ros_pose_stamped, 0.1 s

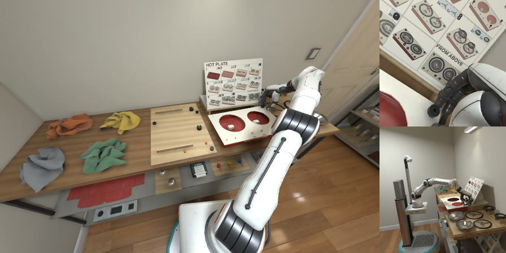R 705 -451 94, 0 0 -100, 99 14 0, 27, tips 22 43 176, 34 94 179, 9 90 178, -14 57 92, -30 56 84. Base. Head -5 45. Camera 23 147 622, 70 -6 -71, -9 -100 0
pose: {position: {x: 0.7051, y: -0.4510, z: 0.0936}, orientation: {x: -0.657, y: -0.754, z: 0.001, w: 0.001}}
gripper: {position: 0.0273}
thumb: {thumb_x: 0.0218, thumb_y: 0.0431, thumb_z: 0.1761}
index: {index_x: 0.0341, index_y: 0.0938, index_z: 0.1789}
middle: {middle_x: 0.0090, middle_y: 0.0897, middle_z: 0.1777}
ring: {ring_x: -0.0137, ring_y: 0.0574, ring_z: 0.0924}
little: {little_x: -0.0301, little_y: 0.0559, little_z: 0.0842}
base: {forward: 0.0000, left: 0.0000, turn_left: 0.000}
head: {pan: -0.087, tilt: 0.787}

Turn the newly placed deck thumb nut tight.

pose: {position: {x: 0.7178, y: -0.4434, z: 0.0922}, orientation: {x: -0.658, y: -0.753, z: 0.001, w: 0.001}}
gripper: {position: 0.0246}
thumb: {thumb_x: 0.0217, thumb_y: 0.0432, thumb_z: 0.1761}
index: {index_x: 0.0332, index_y: 0.0898, index_z: 0.1780}
middle: {middle_x: 0.0090, middle_y: 0.0893, middle_z: 0.1773}
ring: {ring_x: -0.0137, ring_y: 0.0575, ring_z: 0.0935}
little: {little_x: -0.0301, little_y: 0.0559, little_z: 0.0838}
head: {pan: -0.087, tilt: 0.784}
